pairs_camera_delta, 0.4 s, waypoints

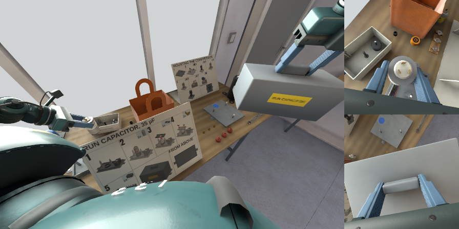R 330 -123 308, 7 48 87, 97 17 -17, 59. L -375 35 510, 45 23 87, 72 49 -50, 44. Base. Head 21 44. Camera 1418, 0 -72 -70

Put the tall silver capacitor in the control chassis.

R: position x=-1 y=+0 z=-1 rotation rx=+0.0 ry=-0.2 rz=+0.2 grip=-10 | L: position x=+14 y=-7 z=+6 rotation rx=+0.0 ry=-0.1 rz=-0.3 grip=-9 | base forward=-1 left=+2 turn_left=+1.4 | head pan=-0.2 tilt=+0.0
